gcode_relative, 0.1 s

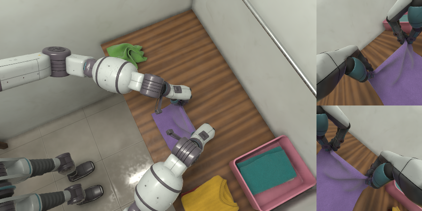R 788 -153 126, 7 2 -100, 98 21 7, 0, tips 21 44 154, 30 64 155, 5 62 154. L 785 37 123, 7 -1 -100, -98 21 -7, 0, tips 24 -45 154, 31 -66 156, 5 -61 154. Base. Camera 529 -256 1148, 14 30 -94, 90 -43 0

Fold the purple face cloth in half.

T1 G91 G1 X0.4 Y0.0 Z-0.6
T2 G91 G1 X0.7 Y0.0 Z-0.3
